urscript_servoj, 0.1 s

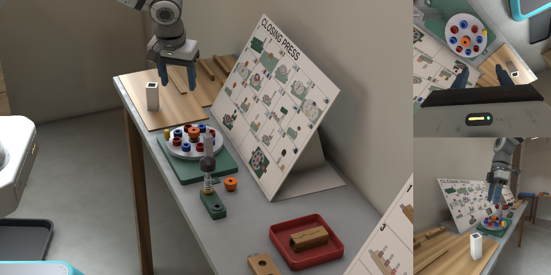R joints -4 17 101 12 58 -71, 571 77 162, 8 18 -98, -94 35 -1, 62. Torso joints 383. Camera 666 -1383 991, -2 83 -56, 100 1 -2
servoj([-0.0769, 0.2896, 1.7635, 0.2014, 1.0081, -1.2385])
rq_move(110)
set_torso([0.383])

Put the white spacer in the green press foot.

servoj([-0.2045, 0.2649, 1.8011, 0.1351, 1.0161, -1.1738])
